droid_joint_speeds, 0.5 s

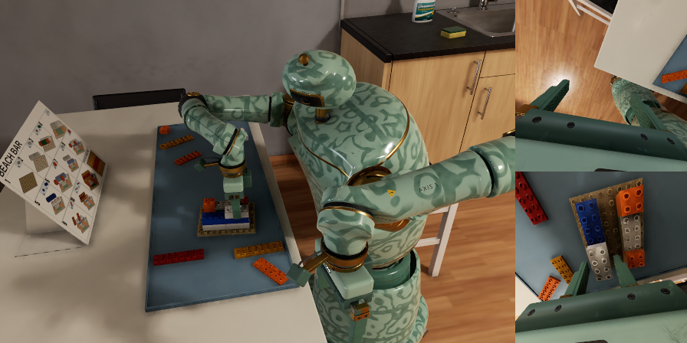R joints 118 19 -82 123 -119 117 80, 417 -31 75, -1 0 -100, -26 -97 0, 44. L joints 53 141 -23 126 163 -94 35, 352 433 194, 0 0 -100, 0 -100 0, 110. Torso joints 97. Base. Camera 590 838 792, -22 -80 -56, -95 29 -5

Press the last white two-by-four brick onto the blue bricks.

[0.08, 0.01, 0.07, -0.02, 0.08, 0.06, -0.02, 0.60, 0.00, 0.00, 0.00, 0.00, 0.00, 0.00, 0.00, 0.00, 0.000, 0.000, 0.000, 0.000]
